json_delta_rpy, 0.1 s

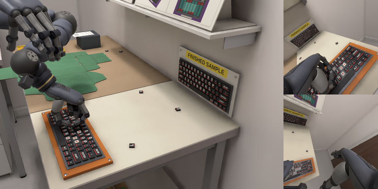R 517 35 313, 0 0 -100, 100 0 0, 96, tips 15 -12 123, 21 106 124, 4 106 125, -13 107 122, -28 104 102. L 489 160 33, 7 -12 -99, -87 -49 0, 4, tips 18 -33 107, 18 -59 108, 6 -45 64, -10 -42 58, -22 -41 52. Base. Camera 891 -382 485, -29 83 -47, 95 32 0

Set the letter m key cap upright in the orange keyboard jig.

{"left": {"position": {"x": 1.7, "y": -8.8, "z": -3.7}, "rotation": {"roll": 0.1, "pitch": -0.3, "yaw": 4.0}, "grip": 0.00}}
